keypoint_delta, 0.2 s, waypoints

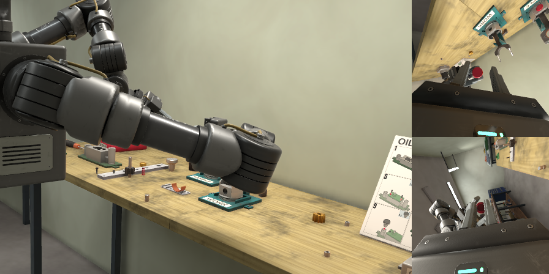R -34 224 1278, -75 0 66, 0 100 0, 18. L -85 222 1286, 75 60 27, 9 -50 86, 45. Base. Camera 1343, 1 18 98, 100 -6 0

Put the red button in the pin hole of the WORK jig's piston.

R500500500500518500500482500 L510500497 B500500500
